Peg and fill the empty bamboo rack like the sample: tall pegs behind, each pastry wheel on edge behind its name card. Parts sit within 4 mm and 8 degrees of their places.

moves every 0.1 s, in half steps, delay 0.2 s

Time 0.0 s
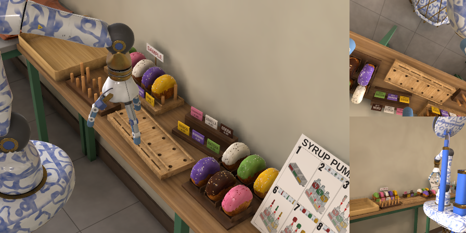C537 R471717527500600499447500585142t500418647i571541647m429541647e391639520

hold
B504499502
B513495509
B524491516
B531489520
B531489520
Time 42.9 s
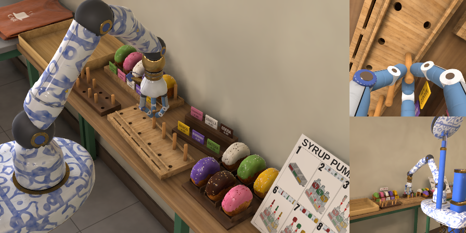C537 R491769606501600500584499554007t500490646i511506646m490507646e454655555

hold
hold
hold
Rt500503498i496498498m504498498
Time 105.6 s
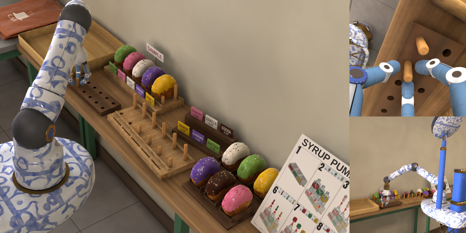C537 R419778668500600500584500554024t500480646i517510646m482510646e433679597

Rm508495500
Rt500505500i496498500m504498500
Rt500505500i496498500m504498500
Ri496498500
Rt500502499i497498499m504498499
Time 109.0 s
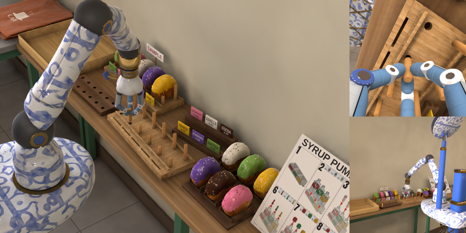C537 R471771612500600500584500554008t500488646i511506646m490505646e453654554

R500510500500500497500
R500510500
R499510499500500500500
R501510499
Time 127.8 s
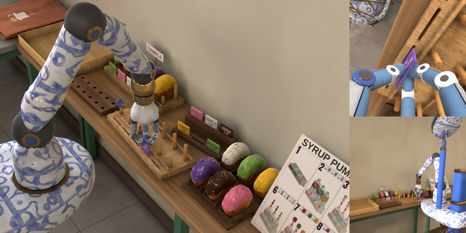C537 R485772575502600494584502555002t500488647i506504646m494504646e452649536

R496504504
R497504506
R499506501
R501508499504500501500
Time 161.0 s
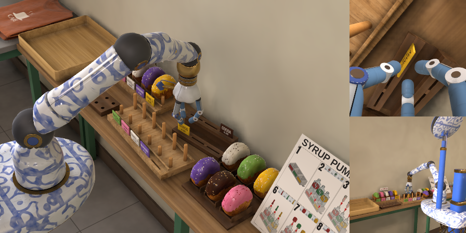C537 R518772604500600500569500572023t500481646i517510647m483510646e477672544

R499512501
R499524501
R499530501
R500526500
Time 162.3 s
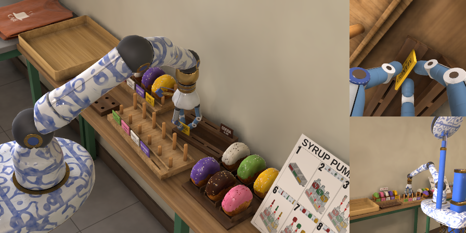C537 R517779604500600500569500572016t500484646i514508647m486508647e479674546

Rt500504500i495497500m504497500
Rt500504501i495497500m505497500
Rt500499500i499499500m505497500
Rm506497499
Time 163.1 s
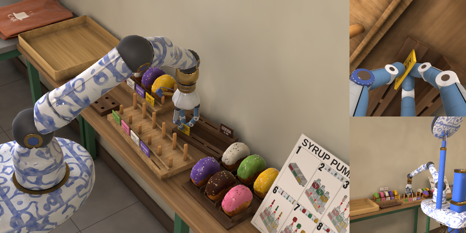C537 R517779604500600500569500572004t500488647i508505647m494505647e479674546

R500478500i493494496
R501464499i494494496
R500454497
R494440489499502501500
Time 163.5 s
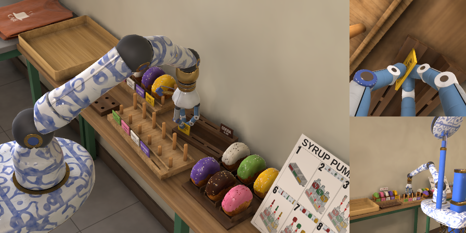C537 R517776604500600500569500572002t500489647i506505647m494505647e478673545

R485428475497504500500e471458472
R475424457499508499500e458446460
R467434437497510497500e444438454
R459452424496512499500e436440454
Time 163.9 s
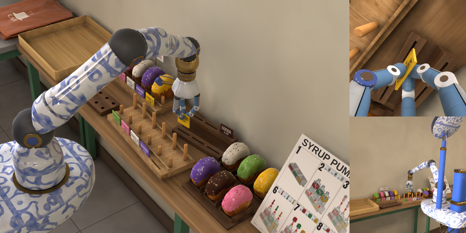C537 R516762600501600499571500571002t500489647i506505647m494505647e471664539

R454468416496512499500e433444457
R452488412496512499500e433450460
R451506410496512499500
R453524413496512499500
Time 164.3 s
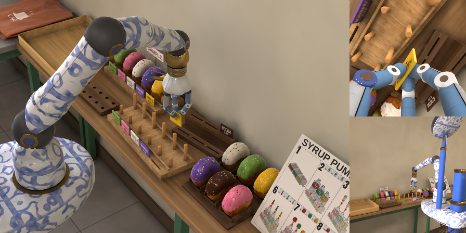C537 R507753584503600497576499564002t500489647i506505647m494505647e457651530

R456540419496512499500m505495496
R462554433496512499500
R472564451496510499500
R484560471497506500500
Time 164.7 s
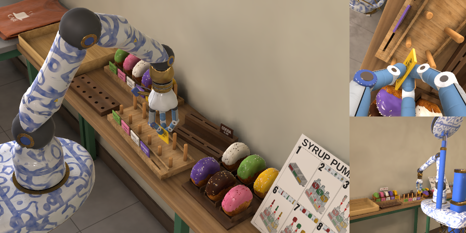C537 R497759567505600495582499558002t500489647i506505647m494505647e447646527

R493546487
R499526496
R499510499
R500502500
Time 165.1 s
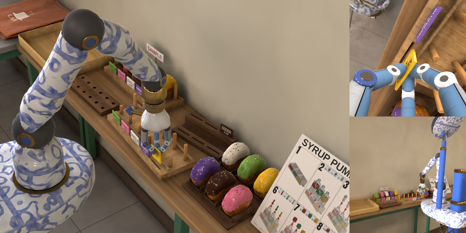C537 R494771561505600493584500555002t500489647i506505647m493505646e452648527

hold
hold
R500502500500502503500
R500506500500500506500m504495497
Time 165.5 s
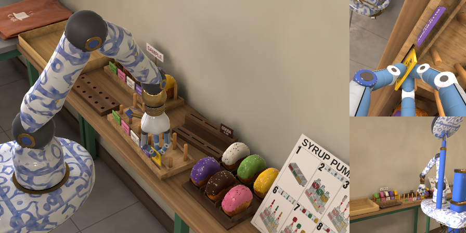C537 R494771561505600493584500555002t500489647i506505647m493505646e452649527

R501510501502500507500
R500510503
R499510501
R497508503
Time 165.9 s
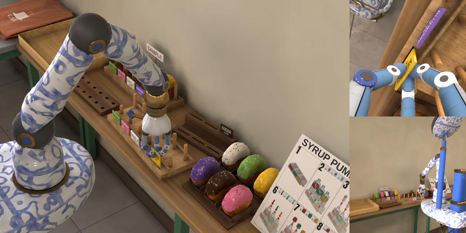C537 R494773561501600494584503554002t500489647i506505647m493505646e455650527

R497504506
R499504504
R499506501t499508496i495494496
R500508497506500500500
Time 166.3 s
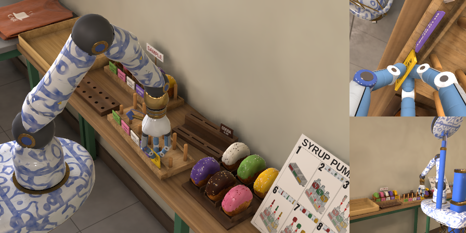C537 R494774562501600494584503554002t500489647i506505647m493505646e456651527

R501508493511500503500
R501508490514500503500
R501508493514500500500
R501506496510500498500
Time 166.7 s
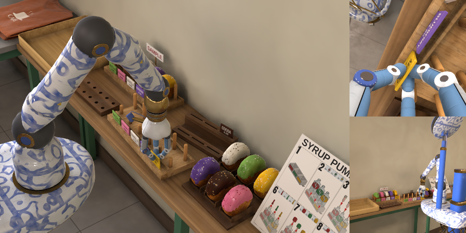C537 R494776561500600500584500554002t500489647i506505647m493505646e457652524

hold
hold
hold
Rt500498500i502501500m498501500
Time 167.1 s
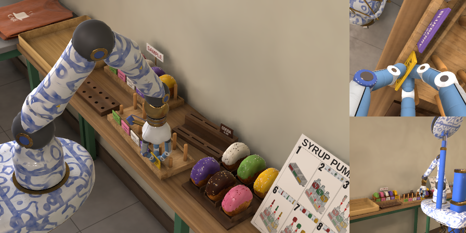C537 R494777561500600504584497554002t500489647i506505647m493505646e457652522

hold
Rt500494502
Rt500494502i502501500m498501500
Rt500494502
Rt500494502i502501500m498501500
Rt500494502i502500500m498501500
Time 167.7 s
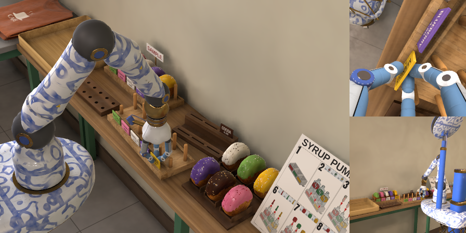C537 R494777561500600504584497554010t500483649i508506647m491506646e457652522

Rt500494502i502500500
Rt500494501i502500500m498501500
Rt500494501i502501500
Rt500494501m498500500
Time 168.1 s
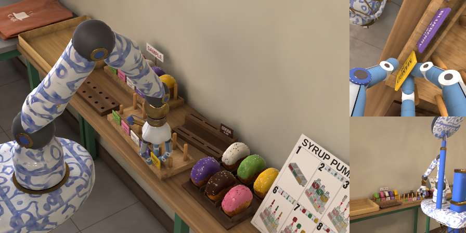C537 R494777561500600504584497554017t500475651i511506647m489507646e457652522

Rt500494501i502501500m498500500
Rt500494501m498501500
R500496500t500473500i509505500m491505500
R500484500t500473500m491505500e491496489
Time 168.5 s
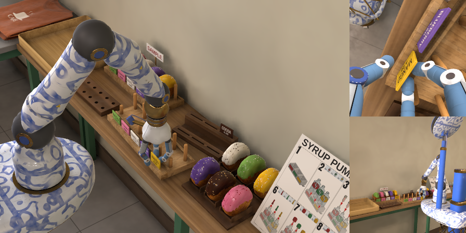C537 R494777561500600504584497554025t500468652i512507647m487507646e457652522

R500468500t500473498i509505500m492505500
R501446496t500473494
R504426493t500473492
R514414483t500475490
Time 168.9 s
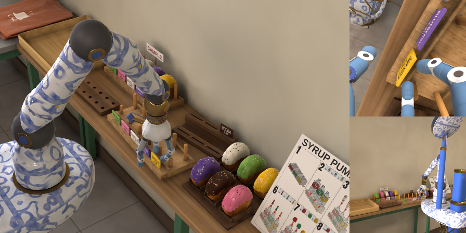C537 R494772561500600504584497554059t500437652i521512646m479512646e452649520

R522414471t500482492
R531434460t500488494
R535458453t500493496
R529488461t500494496
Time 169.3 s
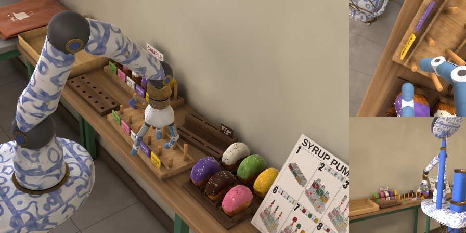C537 R497755556501600504584497554081t500407641i523513647m477513646e441644519

R517508477t500495497
R507510490t500497499
R503504497t500498499
hold
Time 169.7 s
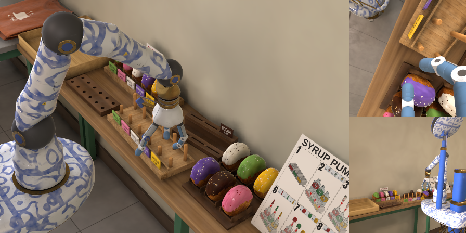C537 R502753550500600505584497554086t500400637i523513647m477513646e442645516

hold
B501499500
B506492500
B515481499
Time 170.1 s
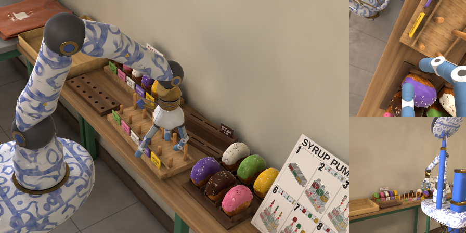C537 R502753549500600504584497554087t500399636i523513647m477513646e442645516

B524469498
B528464498
B526467499
B519477499
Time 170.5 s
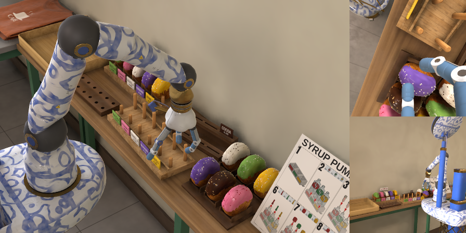C537 R516753545500600504584497554087t500399636i523513647m477513646e456645512

hold
hold
hold
hold
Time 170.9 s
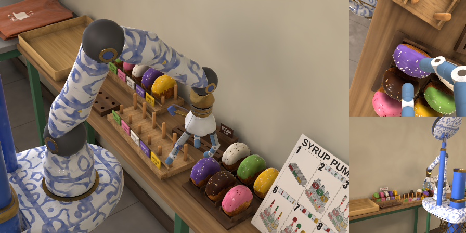C537 R523753543500600504584498554087t500399636i523513647m477513646e463645510

hold
hold
R503498500
R516492498
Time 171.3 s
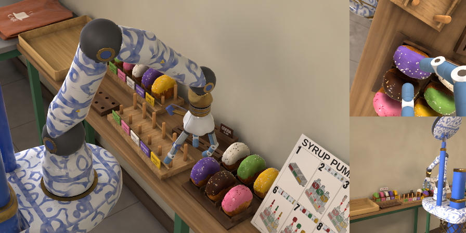C537 R523753543500600504584497554087t500399636i523513647m477513646e463645510

R533486498500498500500
R565488496497496500500
R593496496497496500500
R610500496497496500500
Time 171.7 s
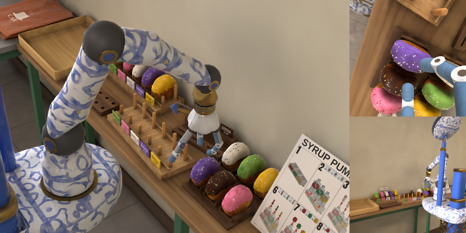C537 R530751543500600504584498555087t500399636i523513647m477513646e468647509

R614500494
R616500493497498497500
R616502493497496497500
R616500493
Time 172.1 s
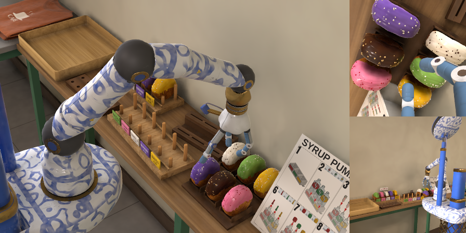C537 R554751541499600502582500557087t500399636i523513647m477513646e486659507

R614502494499496499500
R606516494497496497500
R590530496
R558534498
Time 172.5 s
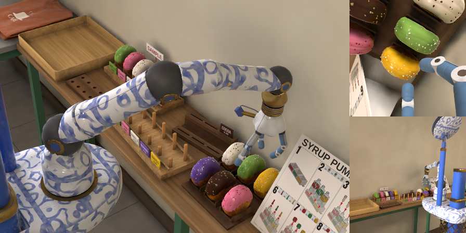C537 R577752540498600501581501559087t500399636i523513647m477513646e503676513

R527532498e520536503
R508520500
hold
hold
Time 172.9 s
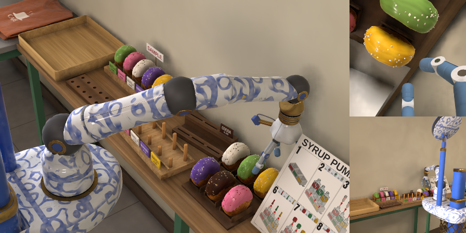C537 R585759539499600500581500559087t500399636i523513647m477513646e509686515

hold
R500518497
R501540496
R501560496
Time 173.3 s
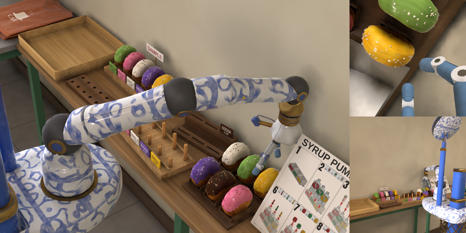C537 R585760539500600500581500559087t500399636i523513647m477513646e509686515

R500564497
R500554500
R500536500
R500518500
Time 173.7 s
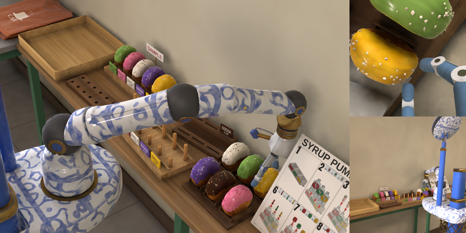C537 R585772539500600500581500559087t500399636i523513647m477513646e511690514

hold
hold
hold
Rt500525510i496498500m504498500
hold
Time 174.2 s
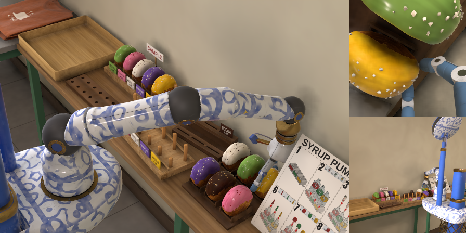C537 R585775539500600500581500559087t500399636i523513647m477513646e511691514

Rt500522507i496498500m504498500
Rt500517504i496497498m503497499
Rt500516504i494495497m505494497
Ri494496497
